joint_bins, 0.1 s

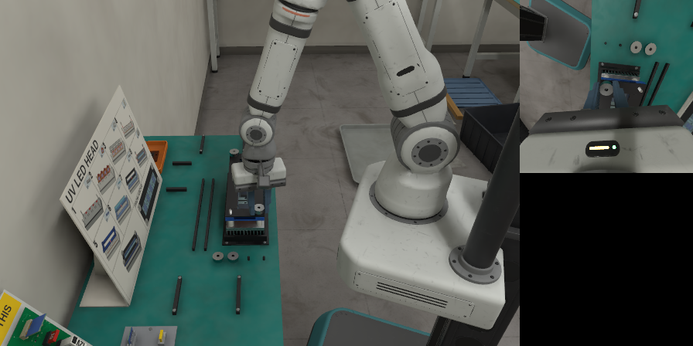R joints -16 22 142 0 16 73, 372 90 898, 0 0 -100, 84 55 0, 23. Torso joints 541. Base. Camera 86 811 1600, 29 -74 -61, -93 -36 -1

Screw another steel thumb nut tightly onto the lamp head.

128 128 128 126 129 176 0 128 128 128 128
